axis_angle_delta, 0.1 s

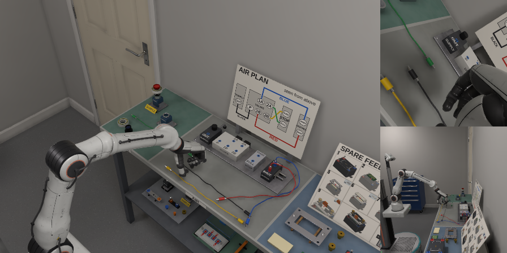R 694 -65 55, -9 -27 -96, 98 16 -13, 13, tips 24 42 155, 25 91 157, 9 62 105, -14 57 94, -30 56 84. Base. Camera -125 -820 1307, 55 50 -66, 67 -75 -1

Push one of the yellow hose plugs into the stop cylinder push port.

position: -1.9 3.0 -0.3; rotation: 0.97 0.06 -0.26 10.0; thumb: 0.0 0.1 0.0; index: 0.0 -0.1 0.0; middle: 0.0 0.0 0.0; ring: 0.0 0.0 0.0; little: 0.0 0.0 0.0
base: 0.0 0.0 0.0
